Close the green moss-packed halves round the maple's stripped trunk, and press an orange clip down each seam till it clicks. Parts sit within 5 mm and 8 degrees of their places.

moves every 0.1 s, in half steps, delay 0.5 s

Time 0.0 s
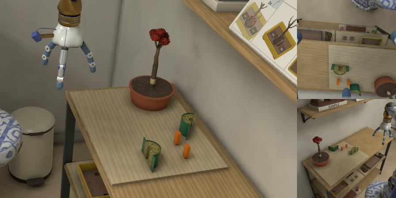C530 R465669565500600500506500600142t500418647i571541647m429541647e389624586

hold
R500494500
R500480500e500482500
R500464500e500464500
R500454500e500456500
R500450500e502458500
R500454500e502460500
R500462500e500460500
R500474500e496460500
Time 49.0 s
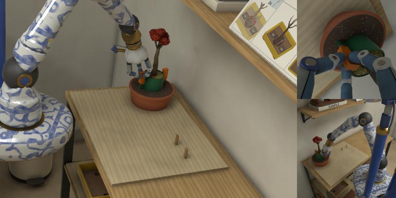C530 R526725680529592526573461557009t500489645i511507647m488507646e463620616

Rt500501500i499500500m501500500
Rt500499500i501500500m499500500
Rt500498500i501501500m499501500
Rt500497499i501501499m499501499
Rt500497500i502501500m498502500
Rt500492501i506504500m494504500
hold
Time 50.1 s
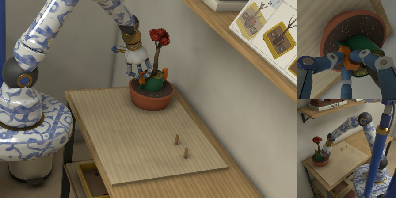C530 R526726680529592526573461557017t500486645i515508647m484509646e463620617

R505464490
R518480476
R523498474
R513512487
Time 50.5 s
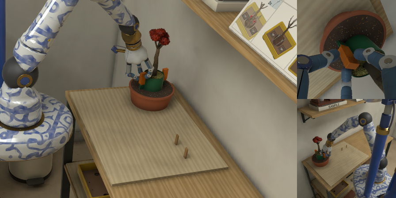C530 R526725680529592526573461557028t500478647i519511647m480511647e463619616

R502518498
R498520502
R498522500
R500528498
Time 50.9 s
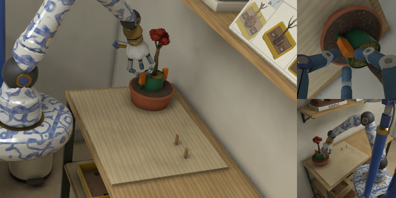C530 R528720677529592526573461557028t500478647i519511647m481511647e462618613

R502528498
R504526498
hold
Ri504495505
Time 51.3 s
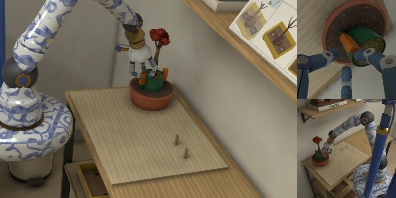C530 R529722677530592527572460557028t500478647i517513645m481511647e463619613

Ri505495505
R504518498t500493500i512498505m495503499
R500510498t500488500i519502505m490506500
R493492493t500484500i527505504m486508500
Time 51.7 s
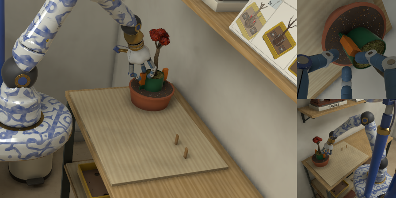C530 R528723677530591528572459556028t500478647i516515644m481511647e463619613

R481468488496500504500t500483500i533508502m484509500
R466452473496500504500i520507499
R451456449498500504500i502504498
R444466436498500504500i493501499
R440472432497498506500i492500499
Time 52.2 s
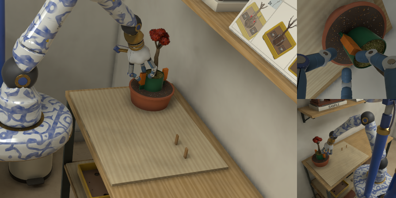C530 R528723676530592527572460556042t500469647i522516646m475515647e462618612

R449478441
R464484458500500504500
R480492478
R493498491
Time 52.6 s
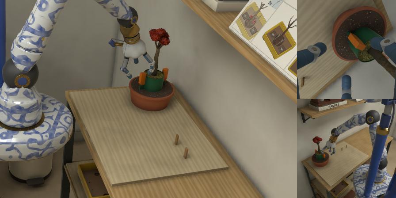C530 R519714668527593526573462557077t500455647i545523647m461522647e449612605

hold
hold
hold
hold
